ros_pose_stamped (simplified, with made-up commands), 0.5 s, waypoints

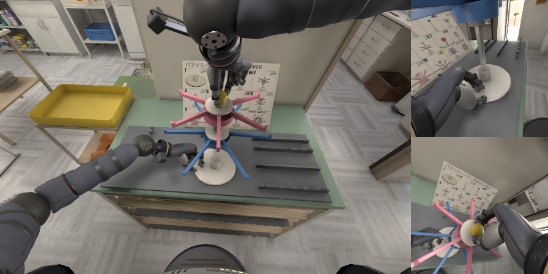R 473 -37 368, 1 2 -100, 91 -42 0, 24, tips 14 24 124, 24 63 125, 5 64 125, -10 42 56, -22 42 51. L 457 30 40, -28 -44 -85, -65 74 -17, 14, tips 16 -30 124, 23 -59 125, 6 -59 124, -10 -41 61, -22 -40 55. Base. Head 0 51. Camera 126 0 628, 63 0 -78, 0 -100 0
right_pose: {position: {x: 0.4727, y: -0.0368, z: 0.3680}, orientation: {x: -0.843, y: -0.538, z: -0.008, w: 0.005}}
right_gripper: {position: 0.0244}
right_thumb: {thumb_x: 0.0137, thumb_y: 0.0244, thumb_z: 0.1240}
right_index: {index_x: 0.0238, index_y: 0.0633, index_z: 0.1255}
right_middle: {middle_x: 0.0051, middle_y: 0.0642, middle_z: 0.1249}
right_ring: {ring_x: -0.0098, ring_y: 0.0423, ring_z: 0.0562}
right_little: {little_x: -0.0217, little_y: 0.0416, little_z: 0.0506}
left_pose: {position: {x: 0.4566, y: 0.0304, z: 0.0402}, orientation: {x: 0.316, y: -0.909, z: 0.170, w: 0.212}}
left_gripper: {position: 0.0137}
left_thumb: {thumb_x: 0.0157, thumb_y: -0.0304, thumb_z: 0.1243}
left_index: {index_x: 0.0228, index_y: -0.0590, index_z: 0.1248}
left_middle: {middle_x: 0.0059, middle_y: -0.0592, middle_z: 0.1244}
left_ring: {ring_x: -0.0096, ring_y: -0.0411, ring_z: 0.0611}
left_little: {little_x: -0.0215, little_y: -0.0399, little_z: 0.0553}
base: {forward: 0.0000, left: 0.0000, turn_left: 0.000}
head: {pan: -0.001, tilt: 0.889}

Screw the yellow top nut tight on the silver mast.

right_pose: {position: {x: 0.4724, y: -0.0360, z: 0.3686}, orientation: {x: -0.966, y: -0.257, z: -0.005, w: 0.001}}
right_gripper: {position: 0.0102}
right_thumb: {thumb_x: 0.0187, thumb_y: 0.0483, thumb_z: 0.1170}
right_index: {index_x: 0.0218, index_y: 0.0509, index_z: 0.1214}
right_middle: {middle_x: 0.0054, middle_y: 0.0509, middle_z: 0.1195}
right_ring: {ring_x: -0.0099, ring_y: 0.0425, ring_z: 0.0560}
right_little: {little_x: -0.0210, little_y: 0.0407, little_z: 0.0515}
left_pose: {position: {x: 0.4562, y: 0.0295, z: 0.0362}, orientation: {x: 0.319, y: -0.907, z: 0.171, w: 0.214}}
left_gripper: {position: 0.0003}
left_thumb: {thumb_x: 0.0158, thumb_y: -0.0362, thumb_z: 0.1228}
left_index: {index_x: 0.0230, index_y: -0.0588, index_z: 0.1242}
left_middle: {middle_x: 0.0057, middle_y: -0.0578, middle_z: 0.1243}
left_ring: {ring_x: -0.0097, ring_y: -0.0413, ring_z: 0.0611}
left_little: {little_x: -0.0212, little_y: -0.0393, little_z: 0.0555}
base: {forward: 0.0000, left: 0.0001, turn_left: 0.000}
